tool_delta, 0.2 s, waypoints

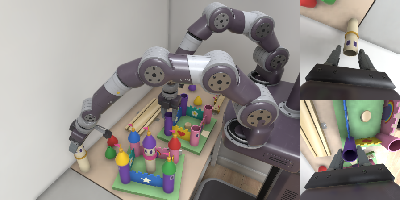R 68 654 756, -1 100 0, 89 1 -46, 42. L -311 623 569, -46 88 14, -29 0 -96, 55. Base. Camera 784, -2 59 81, 100 3 0

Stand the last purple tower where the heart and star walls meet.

R501500500500500500498 L505499508500499500500 B500500500
